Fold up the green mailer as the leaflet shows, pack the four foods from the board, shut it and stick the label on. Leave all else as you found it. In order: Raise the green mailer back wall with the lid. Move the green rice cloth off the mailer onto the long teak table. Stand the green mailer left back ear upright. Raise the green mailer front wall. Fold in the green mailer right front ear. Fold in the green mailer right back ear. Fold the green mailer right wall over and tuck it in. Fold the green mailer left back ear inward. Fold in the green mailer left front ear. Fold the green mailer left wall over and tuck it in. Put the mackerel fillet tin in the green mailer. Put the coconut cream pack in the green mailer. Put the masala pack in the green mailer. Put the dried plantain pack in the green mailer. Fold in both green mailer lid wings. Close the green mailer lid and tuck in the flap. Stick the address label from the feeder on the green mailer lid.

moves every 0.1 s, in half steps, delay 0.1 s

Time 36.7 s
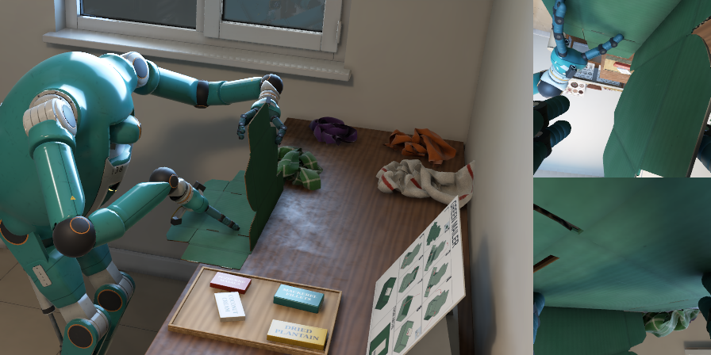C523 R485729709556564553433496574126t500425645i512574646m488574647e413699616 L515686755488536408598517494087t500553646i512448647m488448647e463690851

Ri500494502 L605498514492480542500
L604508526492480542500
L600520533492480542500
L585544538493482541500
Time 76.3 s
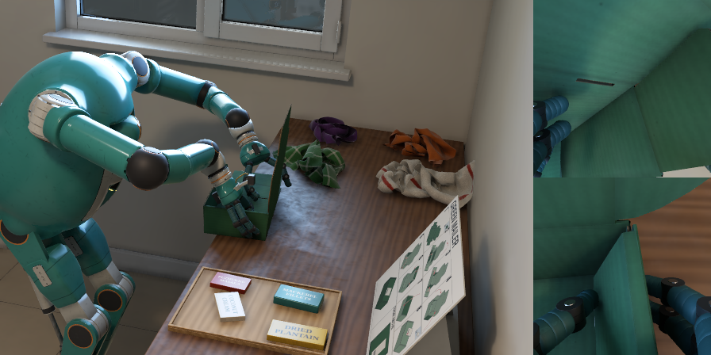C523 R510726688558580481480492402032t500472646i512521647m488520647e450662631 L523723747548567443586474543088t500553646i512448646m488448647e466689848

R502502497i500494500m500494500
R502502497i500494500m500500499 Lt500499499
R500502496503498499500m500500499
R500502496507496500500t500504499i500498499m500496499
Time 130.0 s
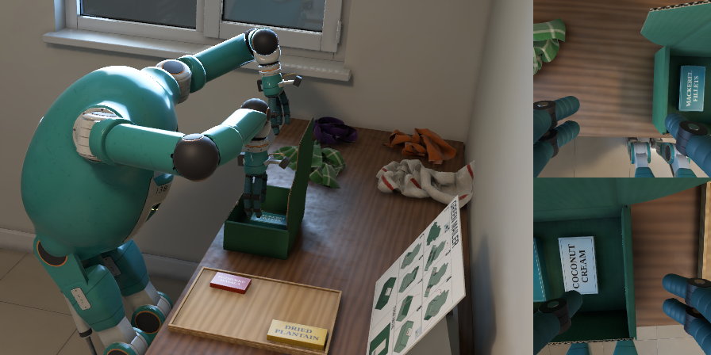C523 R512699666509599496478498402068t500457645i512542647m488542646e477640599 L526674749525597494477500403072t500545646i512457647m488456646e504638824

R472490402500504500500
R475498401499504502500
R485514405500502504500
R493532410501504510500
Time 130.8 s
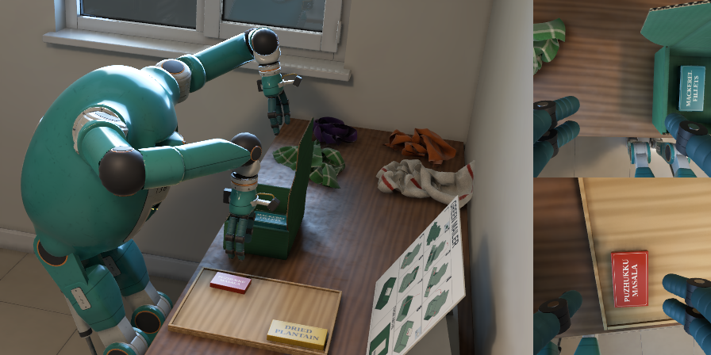C523 R504706625500600497473498404068t500457645i512542647m488542646e446641580 L526674749525597494477500403072t500545646i512457647m488456646e504637824

hold
hold
hold
R487524501e496496500
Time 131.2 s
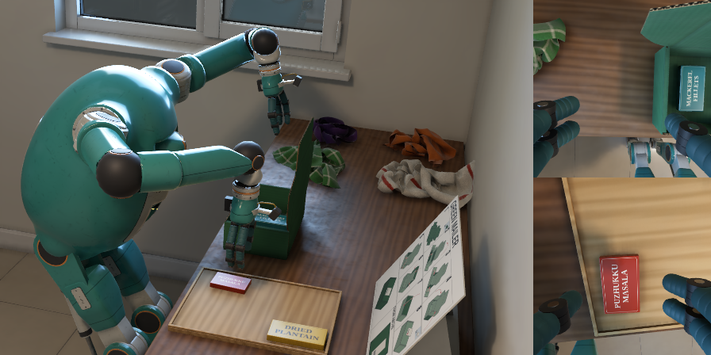C523 R504708623499600498473498404068t500457645i512542647m488542646e445642579 L526674749525597494477500403072t500545646i512457647m488456646e504637824

R476548504e487506494
R472554503e489512495
R475552503500502500500e490516494
R486544503e496516495
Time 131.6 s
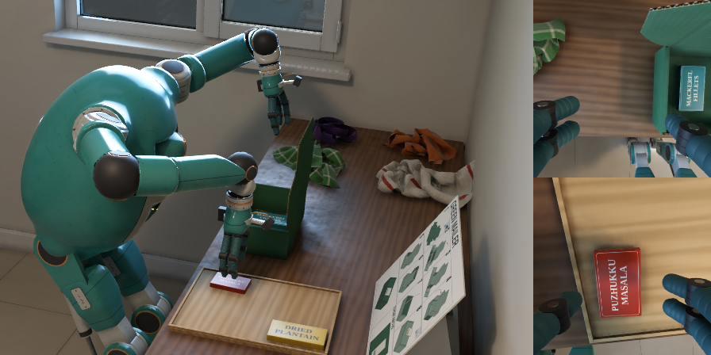C523 R500716624499600498473498404068t500457645i512542647m488542646e443643579 L526674749525597494477500403072t500545646i512457647m488456646e504637824

R494538501e504514500
R501530498
R500534500
R499524502
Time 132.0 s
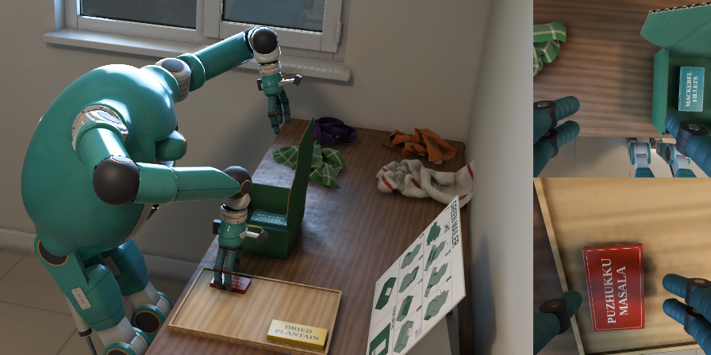C523 R499724624500600498472498404068t500457645i512542647m488542646e443646578 L526673749525597494477500403072t500545646i512457647m488456646e504636824

hold
hold
hold
Rt500508500i500492500m500491500
Rt500512500i500488500m500488500
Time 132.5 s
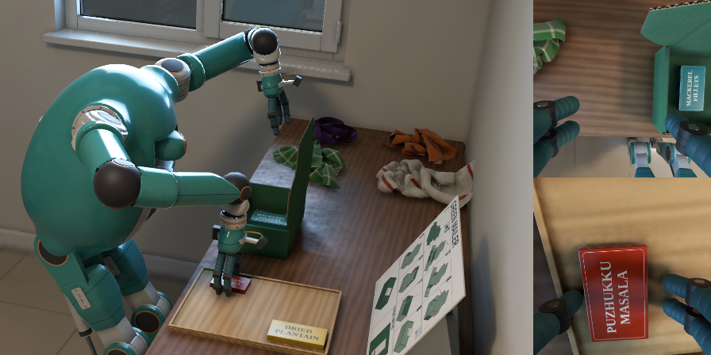C523 R498727624499600498472498404067t500458645i512542647m488542646e444647578 L526674749525597494477500403072t500545646i512457647m488456646e504637824

Ri500488500m500488500
Rt500508500i500494500m500494500
Rt500507499i500497499m500496499
Rt500513498i500493499m500493499
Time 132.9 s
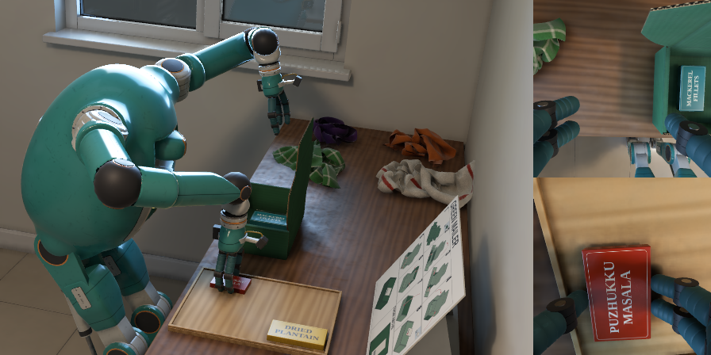C523 R499727625500600499472499404050t500464646i512531646m488531646e444647578 L526674749525597494477500403072t500545646i512457647m488456646e504637824

Rt500517496i500490498m500490498
hold
Rt500517496i500490498m500491498
Rt500516497
Rm500490498
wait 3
R499490497
R500468500
R502440511
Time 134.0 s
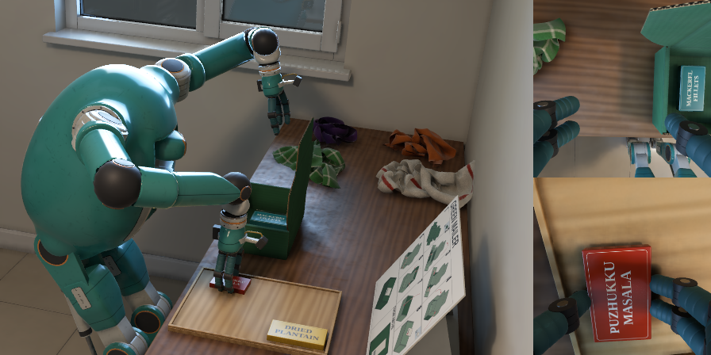C523 R498726624499600498472498404047t500466645i512530646m488530646e444647578 L526674749525597494477500403072t500545646i512457647m488456646e504637824

R505416522
R508408531498498499500
R513410539499498494500
R516424553498496492500
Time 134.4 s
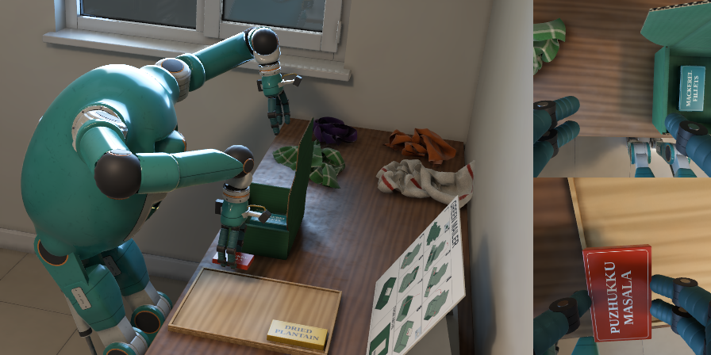C523 R500710628500600497472498404047t500466645i512530646m488530646e445642579 L526674749525597494477500403072t500545646i512457647m488456646e504637824

R519440567496494488500e550478525
R522462581498496489500
R525484592499498494500
R527496595
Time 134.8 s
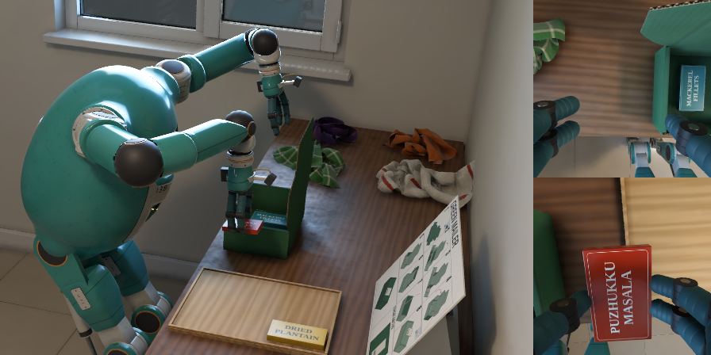C523 R504696643508600495475498403047t500466645i512530646m488530646e455638585 L526674749525597494477500403072t500545646i512457647m488456646e504638824

R526504597500498500500
R525506599e581504566
R525506599502498501500e574498573
R526506597502498501500
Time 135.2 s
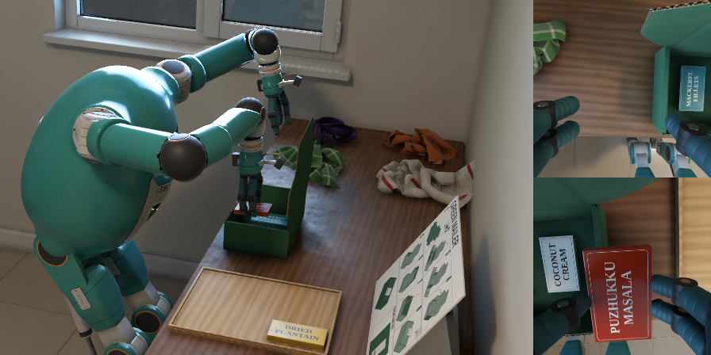C523 R510696664509599495476497403047t500466645i512530646m488530646e475639598 L526674749525597494477500403072t500545646i512457647m488456646e504638824

R526506597
R526506597
R526504597502498501500
R526504597
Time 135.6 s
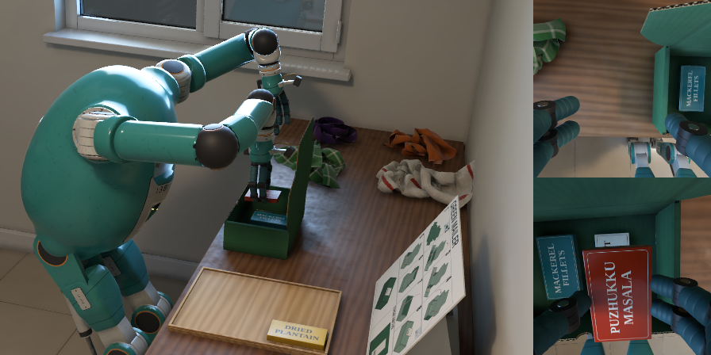C523 R516698686508600495477497403047t500466645i512530646m488530646e489640617 L526674749525597494477500403072t500545646i512457647m488456646e504637824

R526506597501498498500
R518504576501498498500
R509502534
hold
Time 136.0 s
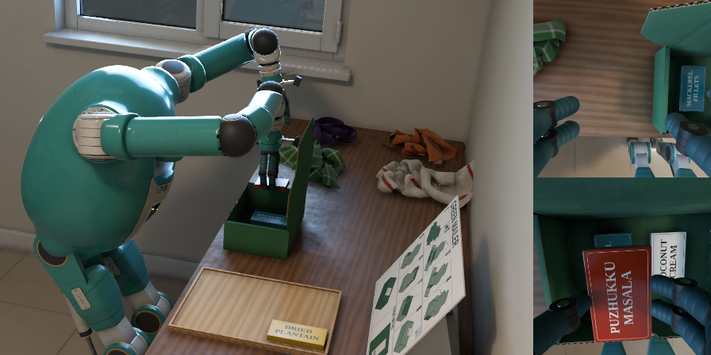C523 R521699706508600496479497402047t500466645i512530646m488530646e497641636 L526674749525597494477500403072t500545646i512457647m488456646e504637824

R499500497
hold
R500524500
R501566498
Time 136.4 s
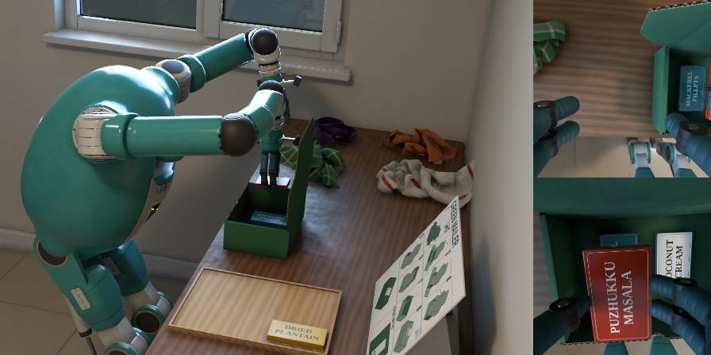C523 R521699707508600496479498402047t500466645i512530646m488530646e497641636 L526674749525597494477500403072t500545646i512457647m488456646e504637824

R501592498
R502590501
R499574502e504534505
R500552500
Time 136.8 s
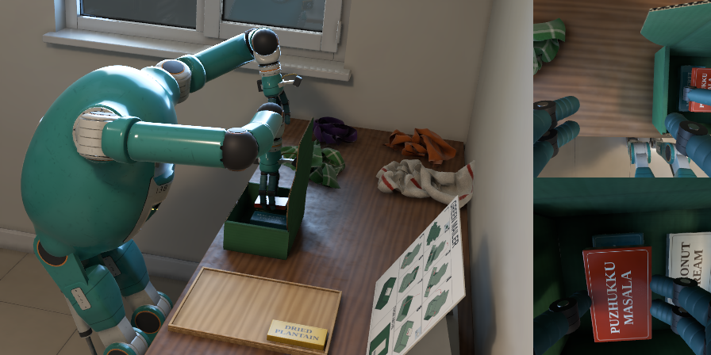C523 R522716707508600496479498402047t500466645i512530646m488530646e499651636 L526674749525597494477500403072t500545646i512457647m488456646e504637824

R500532500
hold
hold
hold
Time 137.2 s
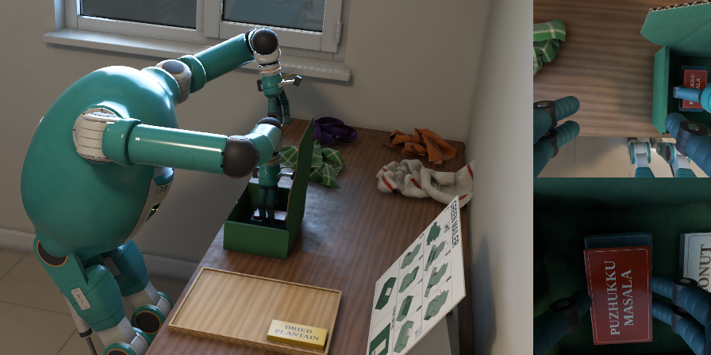C523 R522724707508600496479498402047t500466645i512530647m488530646e499654637 L526674749525597494477500403072t500545646i512457647m488456646e504638824

R500502500t500507499i500494499m500495499
Rt500499500i500499500m500499500
Rt500498500i500501500m500501500
Rt500498500i500503500m500503500
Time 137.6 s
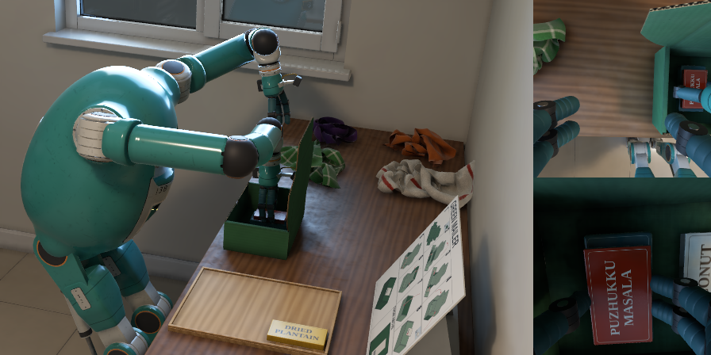C523 R522724707508600496479498402049t500465645i512531647m488531646e499654637 L526674749525597494477500403072t500545646i512457647m488456646e504638824

Rt500497500i500504500m500504500
Rt500493500i500509500m500509500
Rt500490500i500512500m500512500
hold
Rt500496500
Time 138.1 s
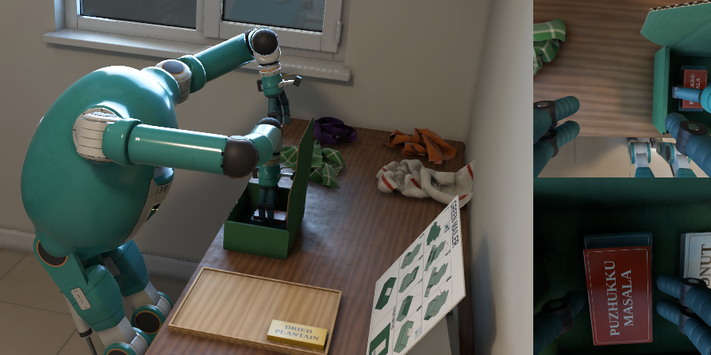C523 R522724707508600496479498402064t500458645i512539647m488539646e499654637 L526674749525597494477500403072t500545646i512457647m488456646e504638824

hold
hold
hold
R499476497
R499432497
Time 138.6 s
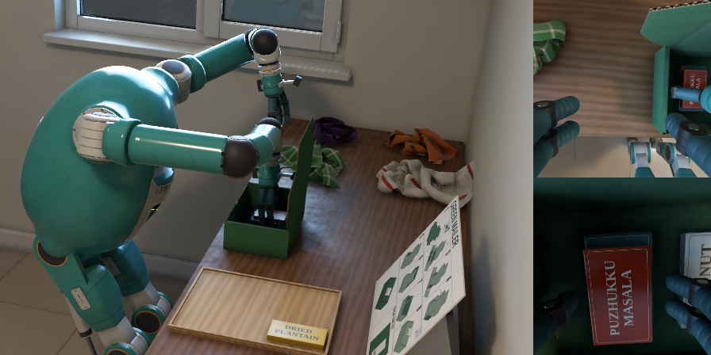C523 R522724707508600496479498402073t500454645i512545647m488545646e499654637 L526674749525597494477500403072t500545646i512457647m488456646e504638824

R498406489
R493404477
R487426456
R482454432
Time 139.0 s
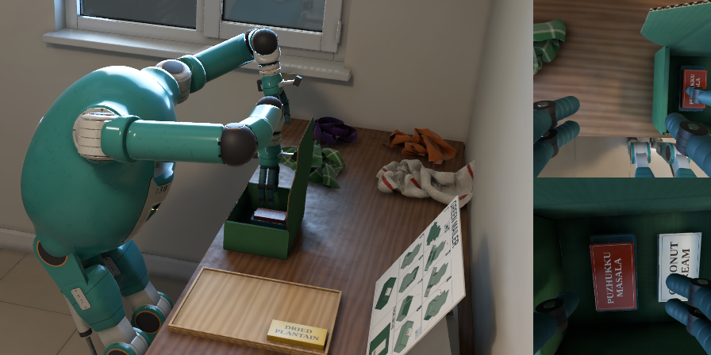C523 R521706704509600496479498402074t500454645i512545647m488545646e497644633 L526674749525597494477500403072t500545646i512457647m488456646e504638824

R478476412
R474486403
R475492398498500499500
R474492400e439488414
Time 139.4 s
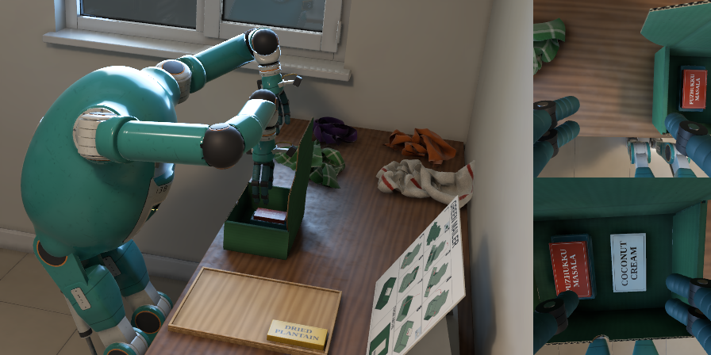C523 R516699686509600496479498402074t500454645i512545647m488545646e489641616 L526674749525597494477500403072t500545646i512457647m488456646e504638824

R474492400
R472492399
R475494398
R478492401498500499500
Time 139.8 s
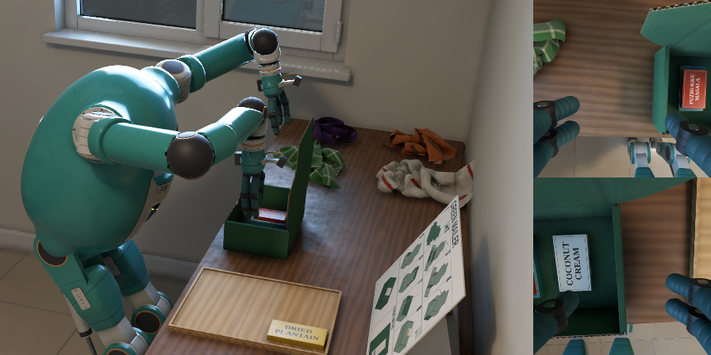C523 R510697663509599496479498402074t500454645i512545647m488545646e474639597 L526674749525597494477500403072t500545646i512457647m488456646e504638824

R485494400
R497498404499500502500
R514504407e440494471
R530510408501500503500
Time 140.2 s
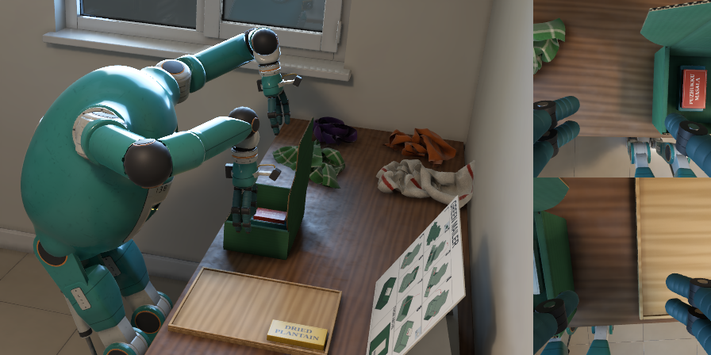C523 R507696641510599496479498402074t500454645i512545647m488545646e455638584 L526674749525597494477500403072t500545646i512457647m488456646e504638824

R544514409500500504500
R551518412500500504500
R556516412501500503500
R556516412501500503500
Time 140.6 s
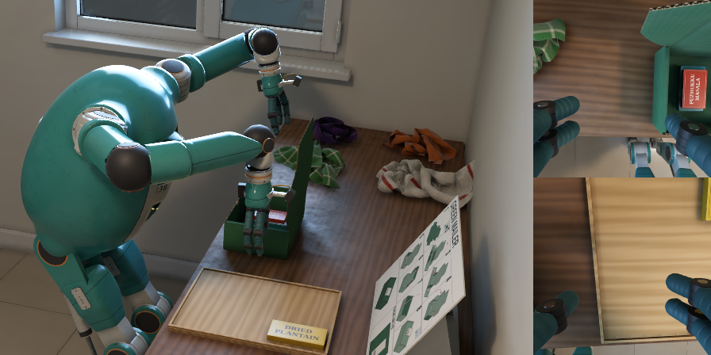C523 R515699621506600497479498402074t500454645i512545647m488545646e449640581 L526674749525597494477500403072t500545646i512457647m488456646e504637824

R556518412498500503500
R558518413498500503500
R558518413501500503500
R558516413501500503500
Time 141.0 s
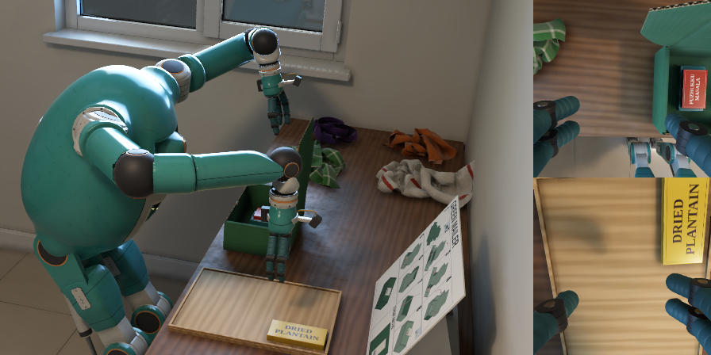C523 R528703602503600497479498402074t500454645i512545647m488545646e454643583 L526674749525597494477500403072t500545646i512457647m488456646e504637824

R557516415499500502500
R554516418499500502500
R544514435499500502500
R523506467
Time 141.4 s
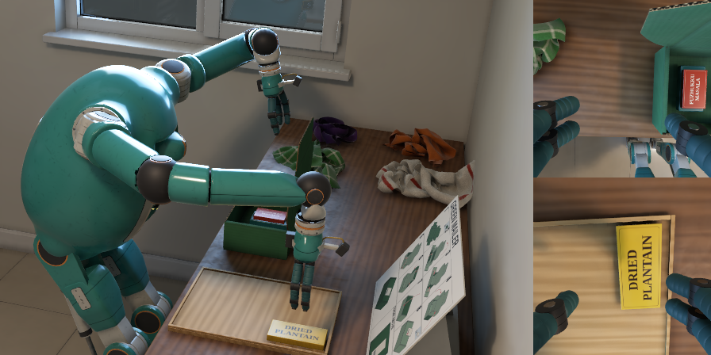C523 R539707582500600499479499402074t500454645i512545647m488545646e465648588 L526674749525597494477500403072t500545646i512457647m488456646e504637824

hold
hold
hold
R489524502
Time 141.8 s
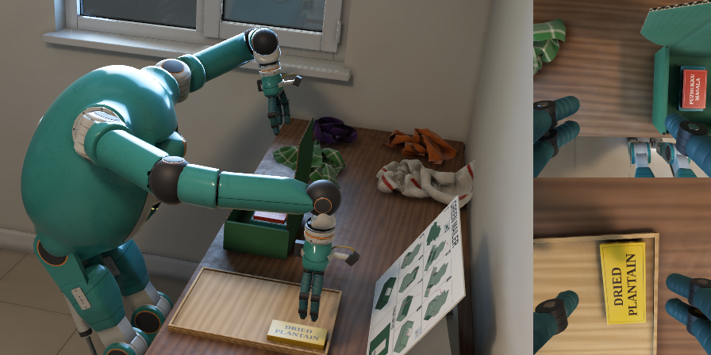C523 R542707578500600498479498402074t500454645i512545647m488545646e468649591 L526674749525597494477500403072t500545646i512457647m488456646e504637824

R477548507
R474556507e471512479
R477550507
R485544505
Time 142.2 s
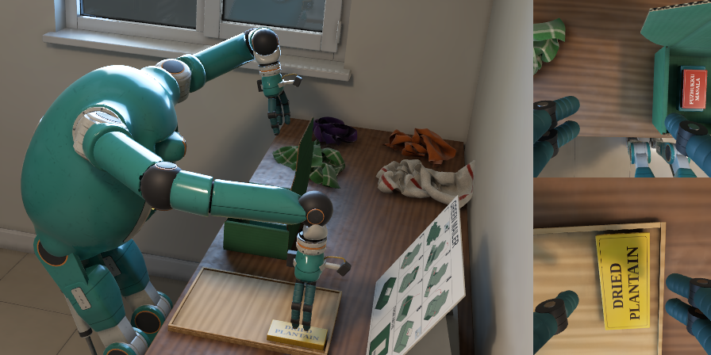C523 R538716579500600498479498402074t500454645i512545647m488545646e464651587 L526674749525597494477500403072t500545646i512457647m488456646e504637824

R496536502
R499536502
R500532500
R500520500
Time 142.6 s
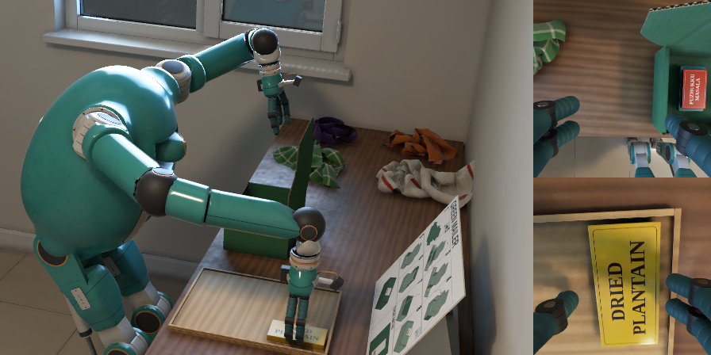C523 R536725580500600498479498402074t500454645i512545647m488545646e462655586 L526674749525597494477500403072t500545646i512457647m488456646e504637824

hold
Rm500501501
hold
Rt500505500i500496500m500496501
Rt500512500i500488500m500488500
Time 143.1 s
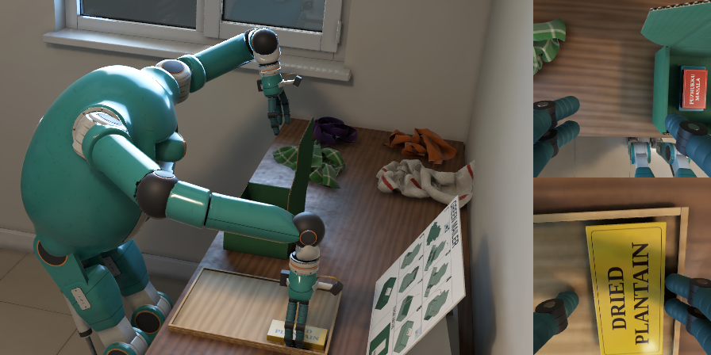C523 R536727580500600498479498402073t500454645i512544647m488544646e463656587 L526674749525597494477500403072t500545646i512457647m488456646e504638824

Rt500512500i500488500m500488500
Rt500501500i500500499m500500499
Rt500506499i500497499m500497499
Rt500511498i500494499m500494499
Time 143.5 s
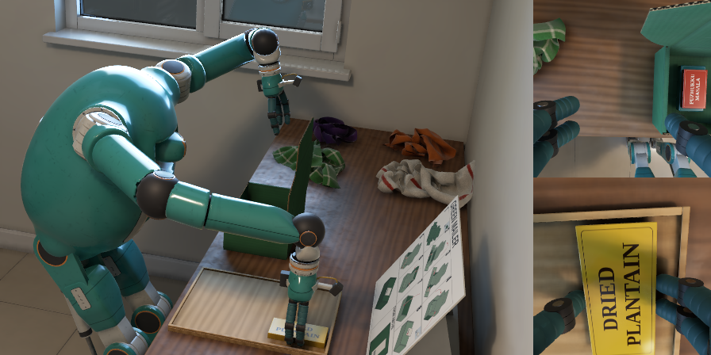C523 R536727580500600498479498402057t500462646i512535647m488535647e463656587 L526674749525597494477500403072t500545646i512457647m488456646e504638824

Rt500517497i500488499m500488499
hold
Rt500516497i500489498m500489498
Rm500489498
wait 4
R500496500
R499476502
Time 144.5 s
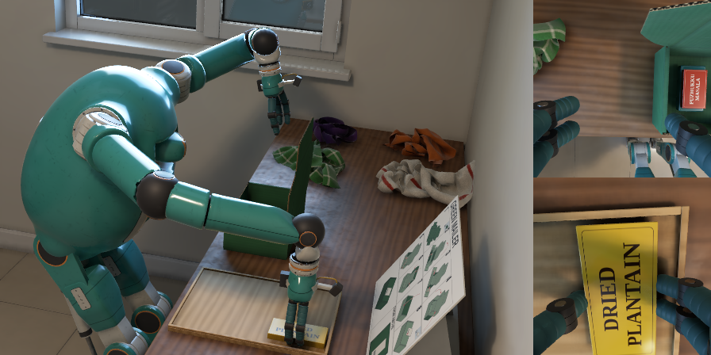C523 R536727580500600498479498402053t500464645i512534646m488534646e463656587 L526674749525597494477500403072t500545646i512457647m488456646e504638824

R496448507
R491422518
R486410529
R476418542
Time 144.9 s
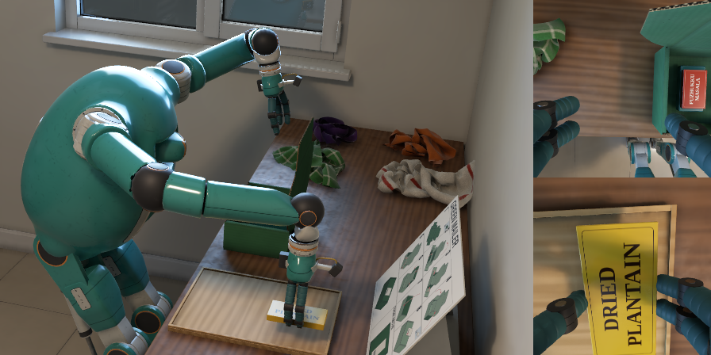C523 R535714583500600498479498402053t500464645i512534646m488534646e461651585 L526674749525597494477500403072t500545646i512457647m488456646e504638824

R468436553500500500500
R460458570499500497500
R453476584499500497500
R449486591499500497500
